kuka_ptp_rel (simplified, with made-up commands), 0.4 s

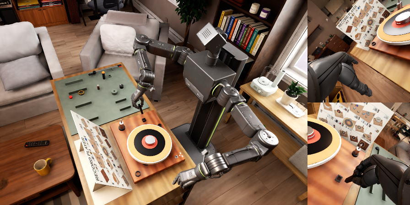R joints 107 37 -103 116 75 -70 91, 482 -57 147, -19 19 -96, 98 -5 -20, 8, tips 12 29 104, 20 49 105, 6 49 105, -8 35 47, -18 35 42. L joints 95 83 -86 90 100 -63 -15, 515 460 177, -1 0 -100, -94 35 0, 53, tips 13 6 105, 13 -84 105, 5 -37 62, -8 -33 55, -18 -33 50. Torso joints 644. Base. Camera 853 689 1067, -37 -58 -73, -88 48 6

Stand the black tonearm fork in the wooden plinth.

R: PTP_REL {A1 -1.73, A2 -2.14, A3 -0.81, A4 -0.48, A5 -2.42, A6 0.65, A7 2.35}
R: GRIP(0.0)
L: PTP_REL {A1 0.02, A2 0.03, A3 0.01, A4 0.09, A5 -0.04, A6 -0.01, A7 0.07}
